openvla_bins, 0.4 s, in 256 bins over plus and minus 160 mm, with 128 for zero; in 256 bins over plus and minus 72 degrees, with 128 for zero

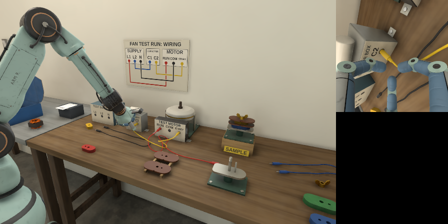R -199 68 1056, 18 49 85, -40 83 -40, 24, tips 0 -20 133, 17 10 132, -17 10 132. Base. Camera 489, 1 -94 -34

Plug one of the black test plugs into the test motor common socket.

100 98 104 125 100 116 49 128 128 128 127 127 128 128 128 128 128 128 128
